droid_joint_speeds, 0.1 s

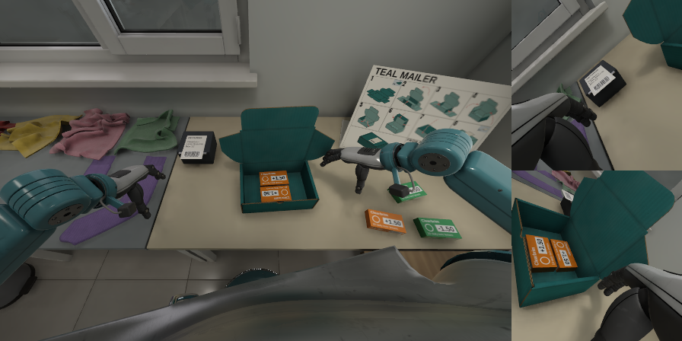R joints -22 60 23 137 63 -63 5, 362 -324 111, 0 3 -100, 90 44 2, 96, tips 15 -15 122, 21 108 123, 4 109 124. L joints 29 54 -32 138 37 -82 46, 418 213 116, -1 -5 -100, -98 20 0, 96, tips 16 12 123, 21 -106 124, 4 -106 125. Torso joints 280. Base. Head -13 56. Camera 149 -16 543, 55 -12 -83, -22 -98 0

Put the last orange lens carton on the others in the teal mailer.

[-0.20, -0.24, 0.38, -0.02, -0.02, -0.15, 0.14, 0.00, 0.000, 0.000, 0.000, 0.000, 0.000, 0.000, 0.000, 0.000, 0.000, 0.00, 0.00, 0.00, 0.00, 0.00, 0.00, 0.00, 0.00, 0.000, 0.000, 0.000, 0.000, 0.000, 0.000, 0.000, 0.000, 0.000, 0.000, 0.000, 0.000, 0.00, 0.00, 0.00]
